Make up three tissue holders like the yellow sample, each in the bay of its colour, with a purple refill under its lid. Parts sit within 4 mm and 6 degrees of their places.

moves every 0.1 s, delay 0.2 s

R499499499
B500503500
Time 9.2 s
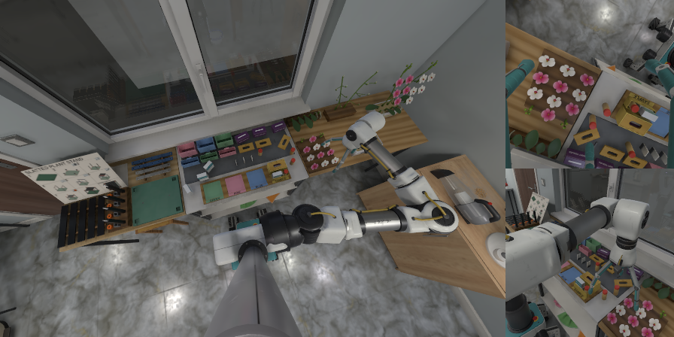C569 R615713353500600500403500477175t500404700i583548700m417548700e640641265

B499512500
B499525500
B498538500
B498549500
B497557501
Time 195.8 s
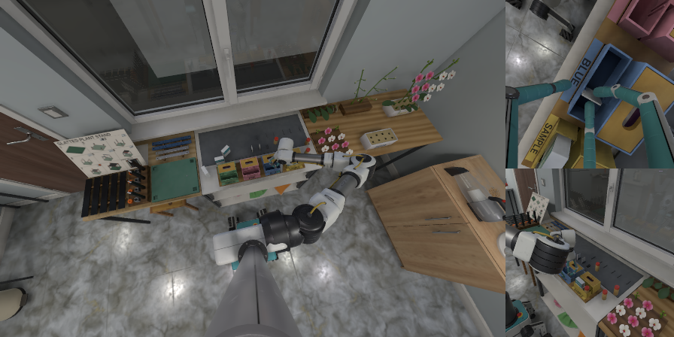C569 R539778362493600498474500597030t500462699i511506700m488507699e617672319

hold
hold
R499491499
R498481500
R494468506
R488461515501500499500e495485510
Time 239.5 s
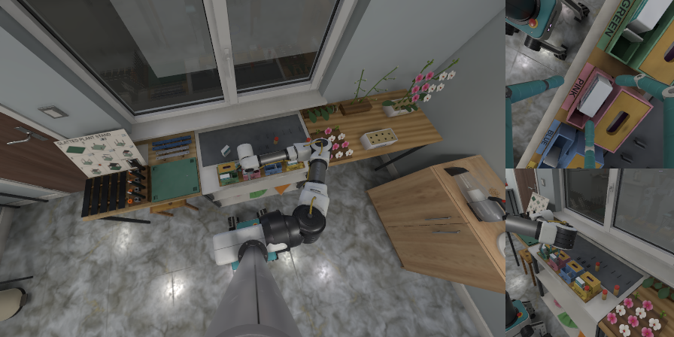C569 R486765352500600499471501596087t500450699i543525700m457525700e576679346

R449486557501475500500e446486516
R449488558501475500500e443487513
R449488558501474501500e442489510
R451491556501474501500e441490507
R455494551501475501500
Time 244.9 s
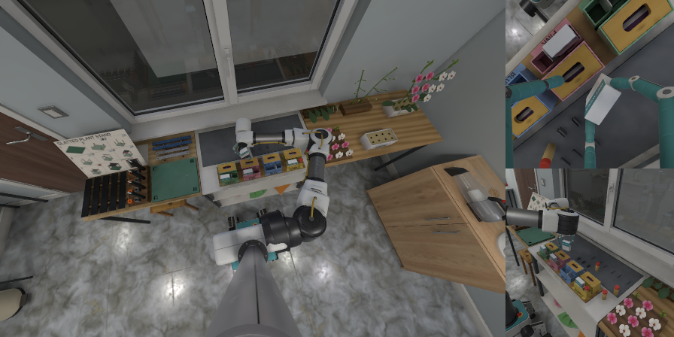C569 R495753372500600500450500587076t500450699i536520700m464521700e583669346

R570497466499515500500
R567499467499515500500
R563502469499515499500e556491456
R550508475499513499500
R536515482499511499500
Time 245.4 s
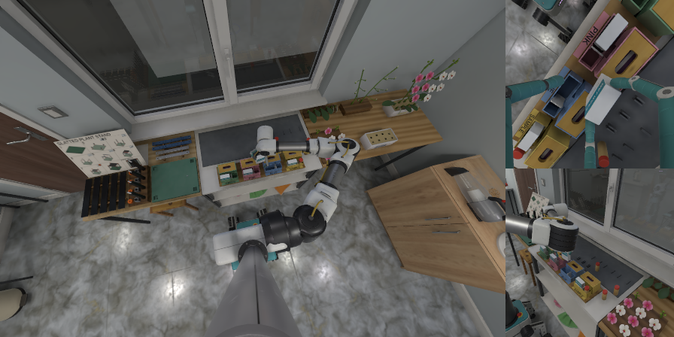C569 R521752360499600499469501595076t500450699i536520700m464521700e607667331

R520518489
R509518494
R503512497
R500507499
hold
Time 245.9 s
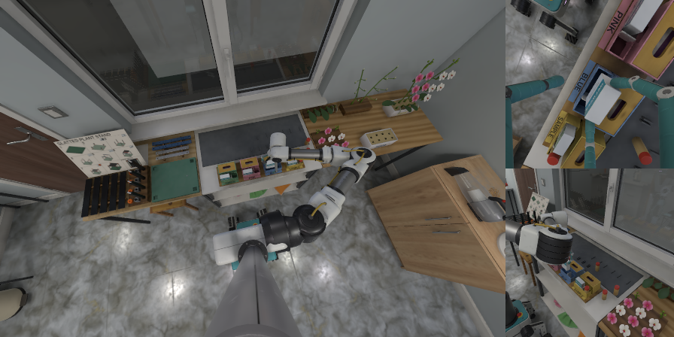C569 R530758356499600498478502598076t500450699i536520700m464521700e614668324

R499500499
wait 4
R499498499
hold
hold
R498502499500501499500
R498506498
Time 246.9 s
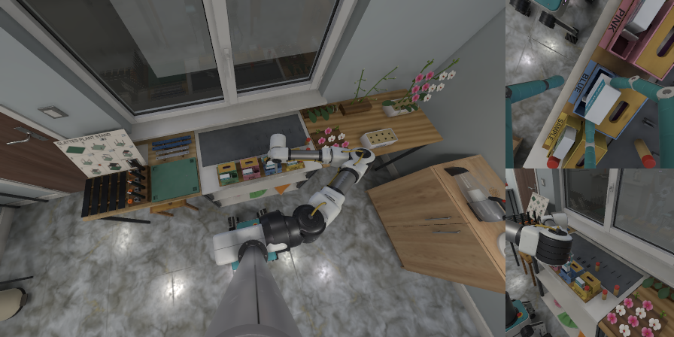C569 R530759356500600498478502598076t500450699i536520700m464521700e614668324

R498512498
R499517498
R499520498
R499521497
R499521498
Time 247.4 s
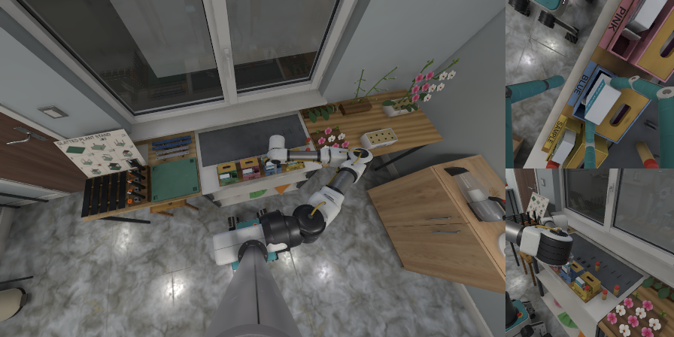C569 R530764356500600498479502598076t500450699i536520700m464521700e612670325

R499520498
R499517498
R499513498
R499508499
hold
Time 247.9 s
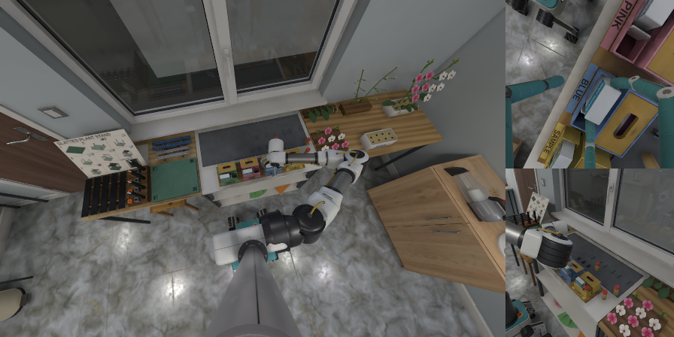C569 R530771355500600498479502598076t500450699i536520700m464521700e611674325

hold
hold
hold
Ri507504500m493504500
hold
Ri508504500m492504500
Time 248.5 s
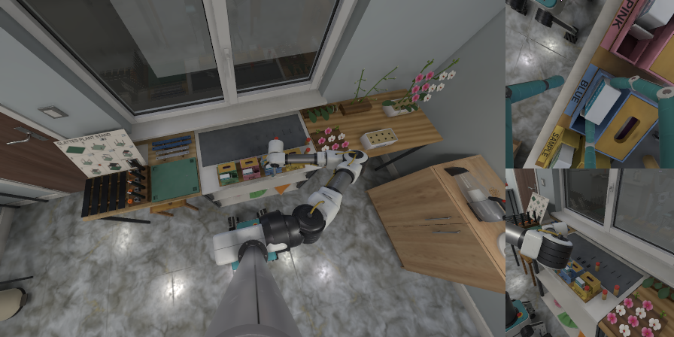C569 R530773356500600498479502598077t500450699i537521700m463522700e611674325

hold
Ri501501500m499500500
Rm501499500
Ri499500499
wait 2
R499493499
R499486499
R499479499
R499476499
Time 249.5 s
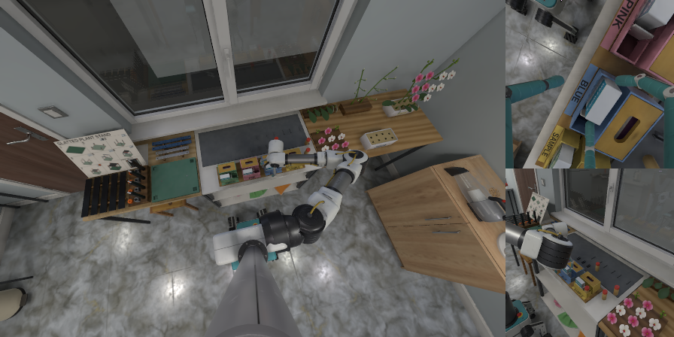C569 R530772356500600498479502598087t500450699i543525699m457525700e611674325

R499478499e504488499
R499482499
hold
hold
hold
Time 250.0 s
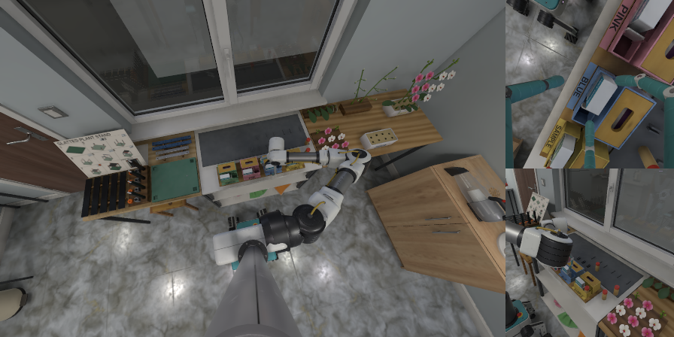C569 R530764356500600498479502598087t500450699i543525699m457525700e612671325

R499498499
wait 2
R507496503t500506500i495497500m505497499
R517494509501501500500t500511500i490494500m510494499
R532494517501502500500t500512500i490494500m510494500
R544495523502503500500t500512500i490494500m510494500
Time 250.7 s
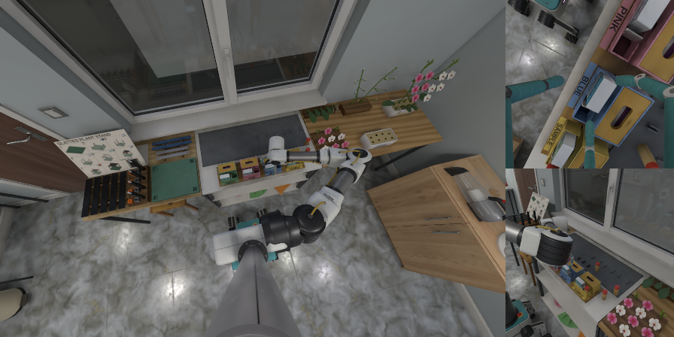C569 R531763357500600498479502598076t500456699i538522699m462522699e614670324

R554497528502503500500t500512500i490494500m510494500
R559499530503504500500t500502500i497498500m503498500
R562500532503504501500t500506498i492495498m509495498
R563500533503504501500t500503500i497499500m503498500
R563500533503504500500t500503500i497499500m503498500
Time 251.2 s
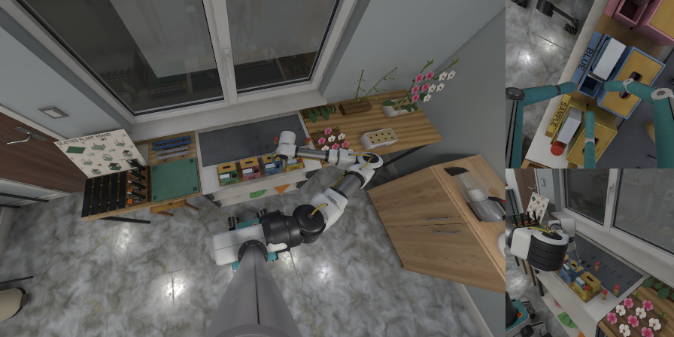C569 R550763367500600501483499599049t500469699i527515699m474515699e622666315

R563500533503504500500t500506499i493496499m506496499
R563501533503504500500t500500501i500500501m500500501e510490486
R563501533503504500500t500504499i495497499m505497499
R563501533503503500500t500498501i503502501m497502501
R562501533503503500500
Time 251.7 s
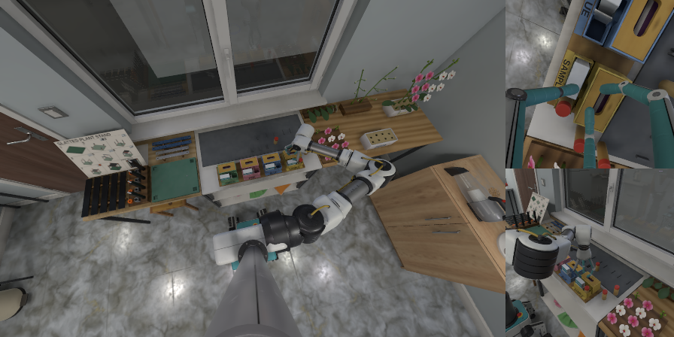C569 R571763379499600503488497599036t500474699i521512699m479512699e627662308

R559503531503503500500
R553506527503504501500
R541509521
R529510514
R516508508
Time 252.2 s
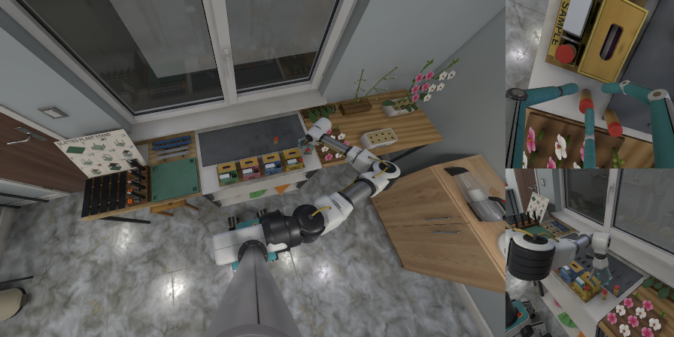C569 R594765392498600507492493599040t500474699i523513699m477513699e628662306

R507504503501501499500
hold
hold
hold
R499506499
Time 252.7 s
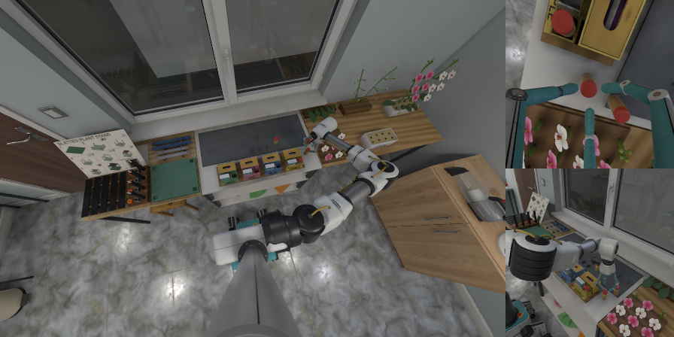C569 R599768395498600508494492600040t500474699i523513699m477513699e627663307

R499514499
R499519499
R499519499
R499516498
R499513498
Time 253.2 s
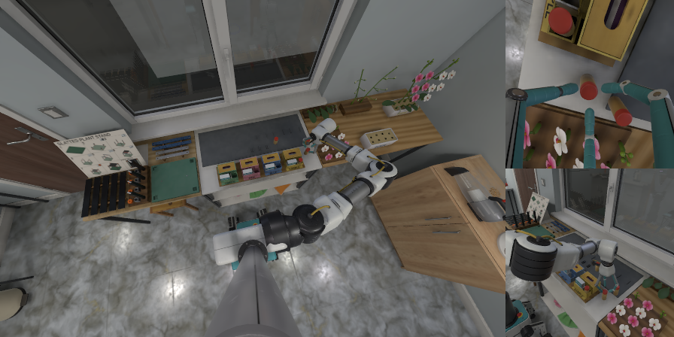C569 R599772395498600508494492600040t500474699i523513699m477513699e626664308

R499508498
hold
hold
hold
hold
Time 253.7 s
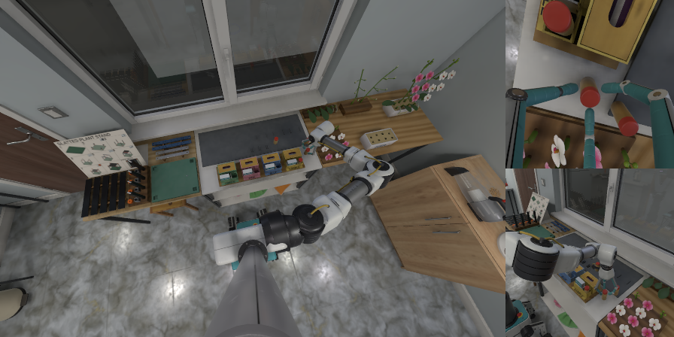C569 R599776395498600508494492599040t500474699i523513699m477513699e626665309

Rt500505501i496497501m505497501
hold
Rt500505500i495497500m505497500
Rt500505499i495497499m504498499
hold
Rm503499500
Rt500504499i495497499m505497499
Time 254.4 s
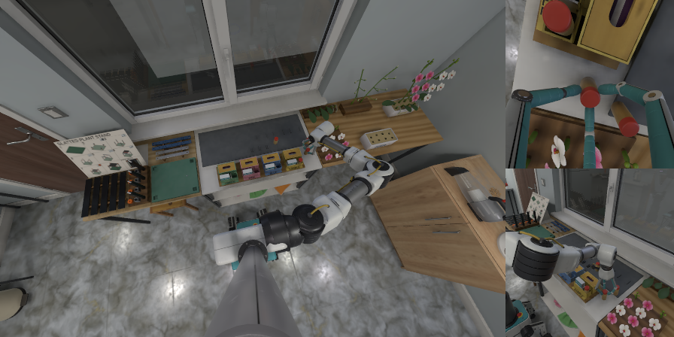C569 R599777395498600508494492599027t500480700i518510700m482510700e626666309

Rt500506499i494497499m506496499
Rm507496498
Ri493497499m507495498
Ri493496498m508495497
Rt500506499i492495497
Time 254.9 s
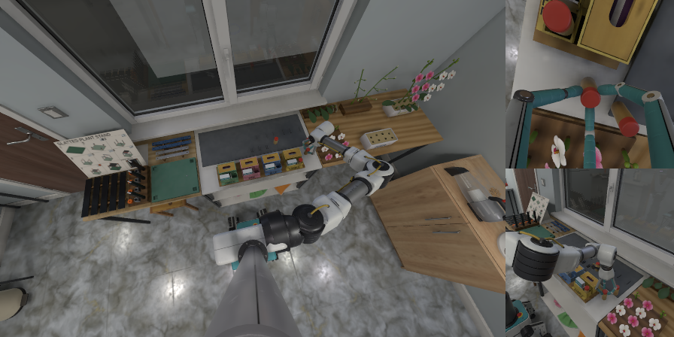C569 R599777395498600508494492599025t500482700i517510700m483510700e626665309

hold
hold
R499489499
R498478499
R495461497
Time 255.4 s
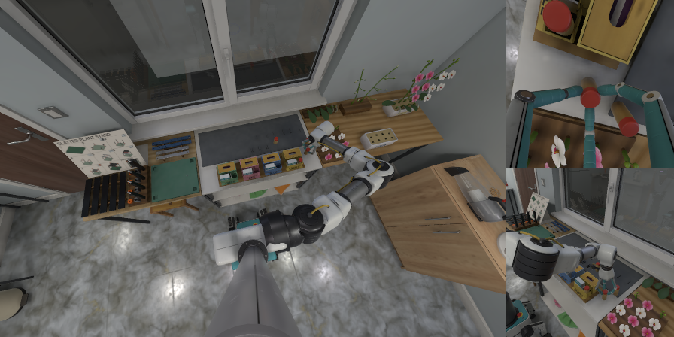C569 R599776395498600508494492600025t500482700i517510700m483510700e626665309

R490448494
R479441488
R468441481
R454451474499500501500
R444464468e504491494
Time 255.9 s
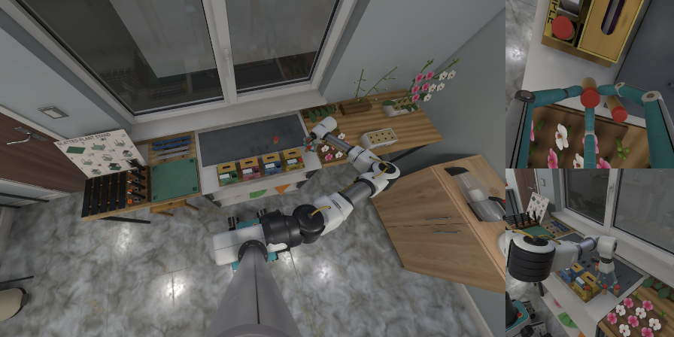C569 R596761394498600508494492599025t500482700i517510700m483510700e629661304

R437477465e500494501
R434486462
R432491462
R431494461
R432498461
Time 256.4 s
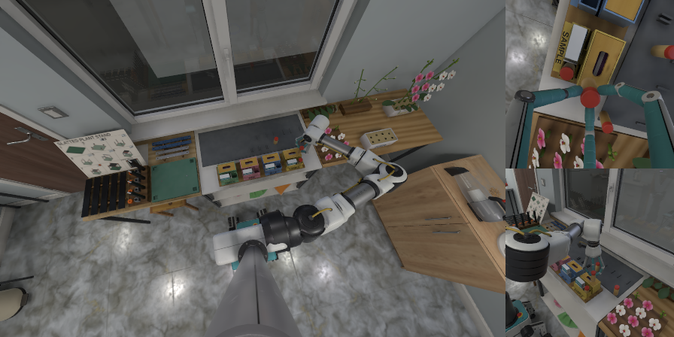C569 R575750382498600508494492600025t500482700i517510700m483510700e629659304

R434502463
R444508468
R454514474
R468520481499500501500
R479524488
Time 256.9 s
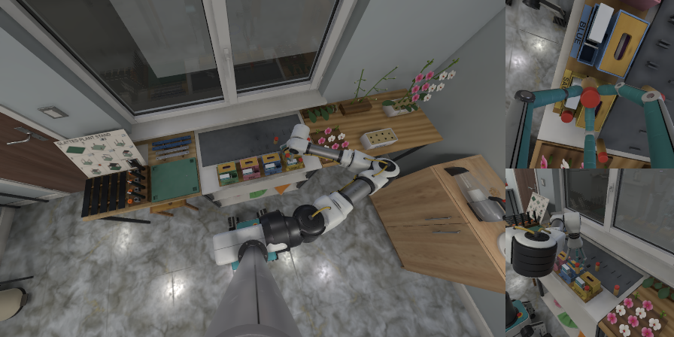C569 R551750368498600508494492600025t500482700i517510700m483510700e625662311

R488523492
R495520496
hold
R499506499
hold
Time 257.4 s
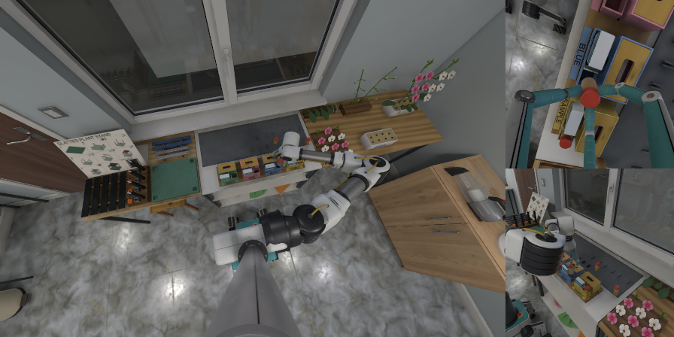C569 R545759364497600506494494600025t500482700i517510700m483510700e623666314

hold
hold
hold
R499502499499499499500e499498502
R498506499498499499500e496500505
R498512499e496501505
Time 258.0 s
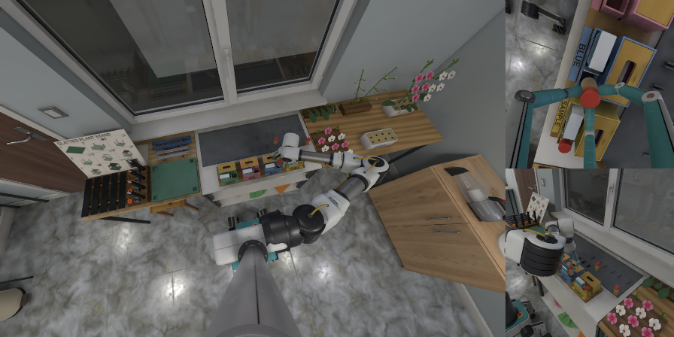C569 R545760365497600506494493600025t500482700i517510700m483510700e623666314

R498516499
R499519498
R499521498
R499522499
R500521499
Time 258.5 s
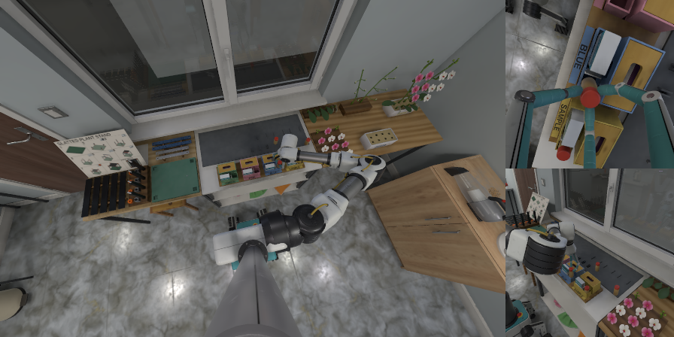C569 R544768364498600505493495600025t500482700i517510700m483510700e621668316

R499518499
R500514498
hold
hold
R499500499
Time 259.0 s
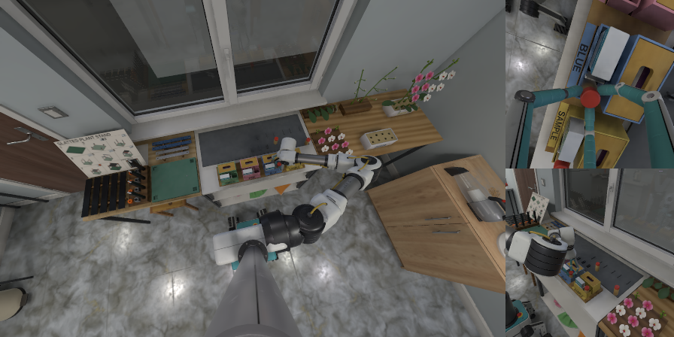C569 R545774364498600504493495600025t500482700i517510700m483510700e620671316

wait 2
Rt500495500i505503500m495503500
Rt500496499
Rm496503499
Rt500496500i503501500m497502500
Rt500497500i501500500m499500500
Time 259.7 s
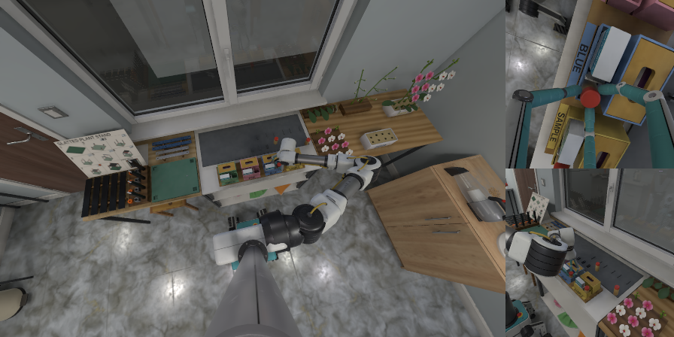C569 R545774364498600505493495600033t500478700i520512700m479512700e620671316

Rt500498500i500500499m500499500
Ri499500500m501499500
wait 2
R499490499t500498500i502501500m498501500
R501481500
R510471508501500500500
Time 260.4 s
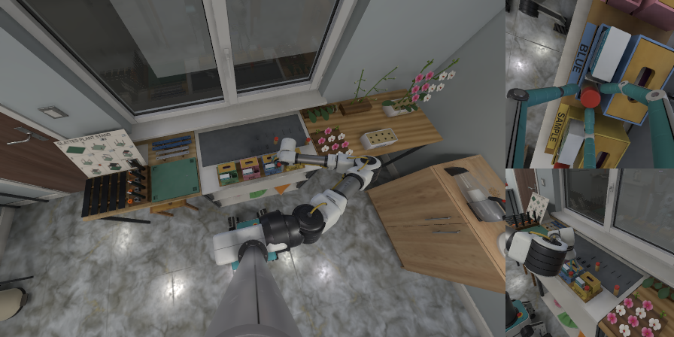C569 R545774364498600505493495600036t500475699i521512700m479512699e620671316

R521468518m499501500
R536472530502500500500
R546480539502500500500
R552487544503500500500
R555493547503500500500
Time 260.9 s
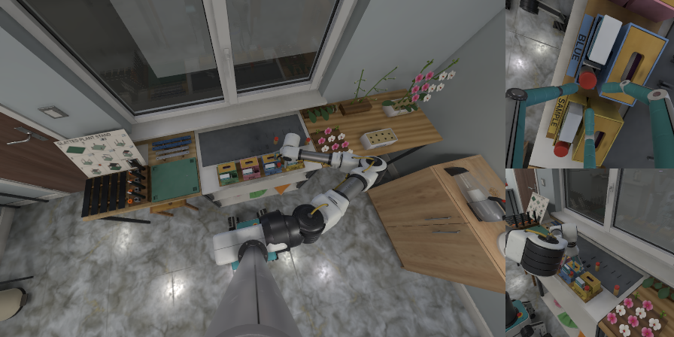C569 R551765370498600506493494600041t500473699i523513700m477513700e624666313

R556496547503500500500e505492494
R557497548503500500500e502494498
R557498548503500500500e500495501
R557498548504501500500
R557498548
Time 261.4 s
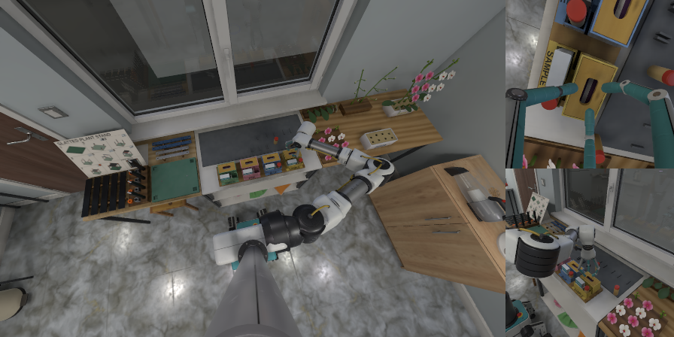C569 R572763389497600509493491599041t500473699i523513700m477514700e625663311

R556498547504500500500
R553500545
R548503541504500500500
R538507531
R527509522
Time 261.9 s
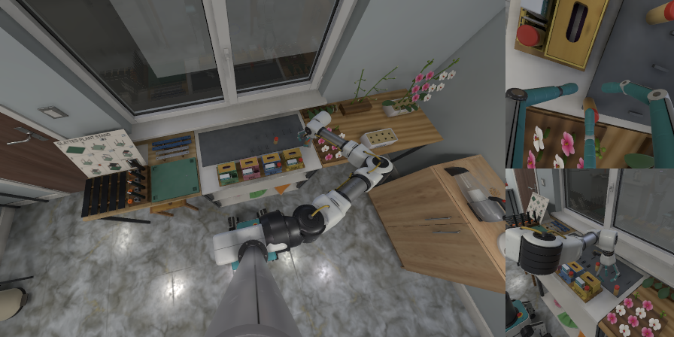C569 R593763407496599513494487599041t500473699i523513700m477514700e622664314

R515507512
R507504505
hold
hold
hold
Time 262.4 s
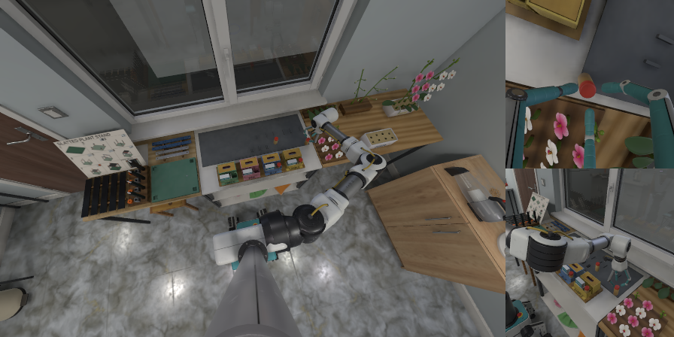C569 R601766415496599515494485599041t500473699i523513700m476514700e620666317

R499499499501500500500
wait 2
R499498498
R499499498
R499506498
R499513498
R499518498e494505506
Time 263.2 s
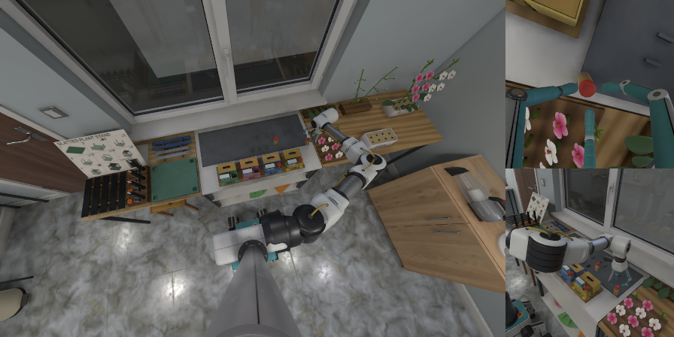C569 R601766415496599516494484599041t500473699i523513700m476514700e620666317

R499518498
R499515499
R499512499
R499507499
hold
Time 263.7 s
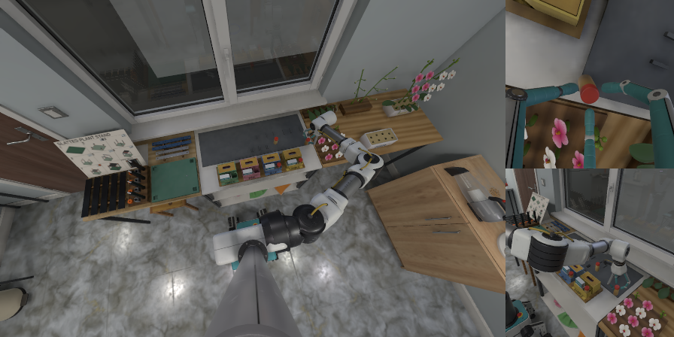C569 R601773415496599515494484599041t500473699i523513700m476514700e618668318

R499500498
hold
hold
hold
Rt500505500i495497500m505497500
hold
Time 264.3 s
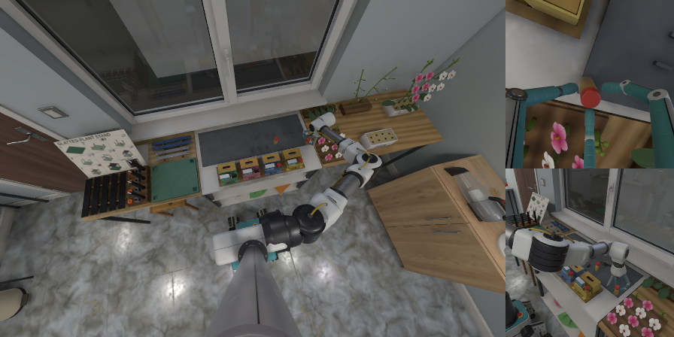C569 R601775415496599515494484599041t500473699i523513700m476514700e618668318

Rt500505500i495497500m505497500
Rt500505500i496497500m505497500
Ri497498500
hold
Rt500504500i495498499m505498499
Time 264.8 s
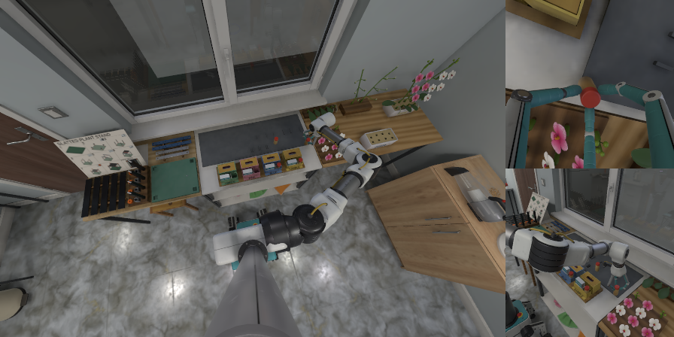C569 R601775415496599515494484599027t500480700i518510700m483510700e618668318

Rt500506499i493497498m506497498
Rt500507499i491496498m508496498
Rt500507498i491495497
Rt500507497i492495497m508495497
Ri493494497
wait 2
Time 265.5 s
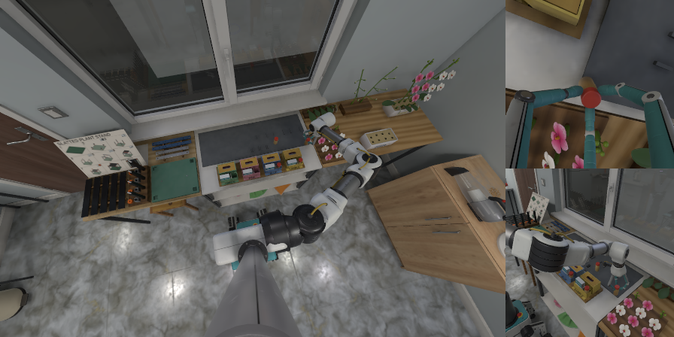C569 R601775415496599515494484599025t500482699i517510700m483510700e618668318

R499489498
R498478498
R493462495
R485451491
R472448482
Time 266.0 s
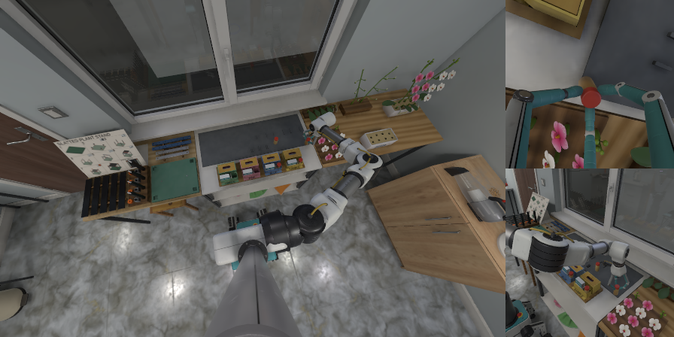C569 R601772415496599515494484599025t500482699i517510700m484510700e619666317

R459452474
R447464467
R440476462
R436485460e504495495
R434490458
